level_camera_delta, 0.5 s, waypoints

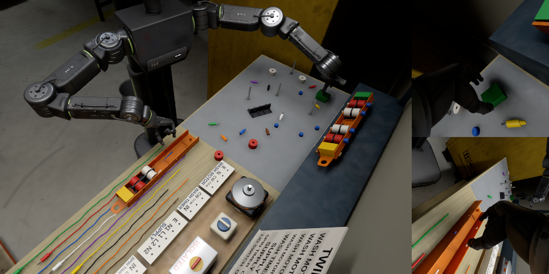R -138 809 612, 28 87 -40, 64 14 75, 30, tips 13 10 105, 12 68 105, 5 36 62, -9 34 56, -18 33 50. L 561 819 917, 0 100 0, -68 0 -73, 52, tips 13 -7 105, 20 -71 105, 5 -71 105, -8 -34 55, -17 -33 50. Base. Camera 1748, 1 79 61, 100 -1 0

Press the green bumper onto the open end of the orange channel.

R500500500500500500499t500500500i500500500m500500499l500500500 L499529499499499500499t500499500i500501500m500501500l499500500 B500500500
